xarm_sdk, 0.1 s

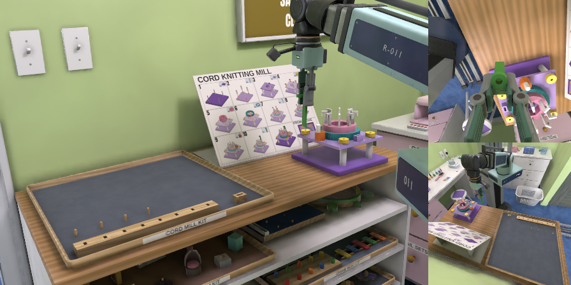R 263 -434 218, 2 -2 -100, 30 -95 2, 15. Base. Camera 471 619 421, 3 -96 -28, -100 -2 -5
arm.set_servo_cartesian([263.3, -434.1, 218.4, 178.7, -0.8, 17.4])
arm.set_gripper_position(131)
base.move(0.0, 0.0, 0.0)

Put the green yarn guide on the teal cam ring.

arm.set_servo_cartesian([208.3, -461.1, 240.4, 179.3, -0.4, -10.6])
arm.set_gripper_position(4)
